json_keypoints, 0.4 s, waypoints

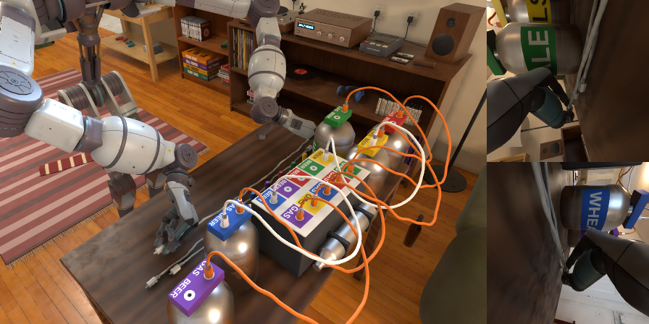R 718 -306 44, 0 -84 -55, 100 -5 7, 3, tips 21 41 152, 24 72 154, 9 56 78. L 748 434 45, 6 83 -55, -100 2 -7, 2, tips 21 -42 152, 24 -73 154, 9 -56 79. Base. Camera 1249 -584 781, -51 59 -63, 76 65 -1
{"right": {"points": [718.2, -205.3, 109.6, 706.4, -305.3, 43.2, 729.1, -306.5, 44.8], "thumb": [20.7, 40.6, 152.2], "index": [24.2, 71.7, 154.2], "middle": [9.1, 55.8, 78.2]}, "left": {"points": [741.6, 334.1, 110.5, 737.2, 434.4, 44.0, 759.3, 434.0, 45.5], "thumb": [20.9, -42.1, 152.2], "index": [24.1, -73.4, 153.5], "middle": [8.7, -55.9, 78.6]}, "base": [0.0, 0.0, 0.000]}

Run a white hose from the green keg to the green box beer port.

{"right": {"points": [715.0, -187.7, 161.6, 703.1, -284.4, 90.9, 723.0, -285.8, 92.3], "thumb": [21.7, 53.6, 149.2], "index": [26.2, 58.7, 150.2], "middle": [9.1, 55.9, 78.1]}, "left": {"points": [720.0, 329.4, 164.5, 713.9, 427.4, 94.8, 733.8, 428.0, 96.8], "thumb": [22.6, -57.2, 148.2], "index": [26.6, -59.0, 148.8], "middle": [8.7, -55.7, 78.9]}, "base": [-0.1, 0.0, 0.000]}
